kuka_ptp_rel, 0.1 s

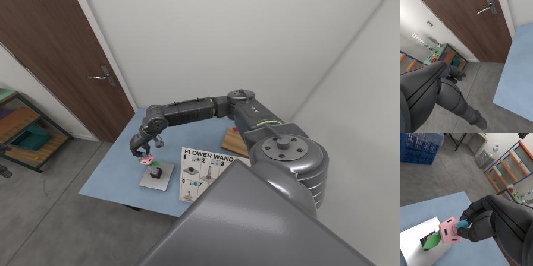R joints 61 48 -75 113 67 -54 3, 473 -83 248, 0 0 -100, 50 87 0, 9, tips 13 29 105, 20 52 105, 6 50 105, -9 36 47, -18 35 43. L joints 114 49 -110 105 73 -64 62, 575 197 425, 0 0 -100, -100 0 0, 81, tips 13 10 103, 18 -89 104, 3 -90 105, -11 -90 102, -24 -88 86. Torso joints 838. Base. Head -44 51. Camera 109 -53 742, 44 -44 -78, -70 -72 0

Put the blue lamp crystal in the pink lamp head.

R: PTP_REL {A1 -0.19, A2 -0.06, A3 -0.08, A4 -0.17, A5 -0.16, A6 0.20, A7 -0.09}
R: GRIP(0.0)
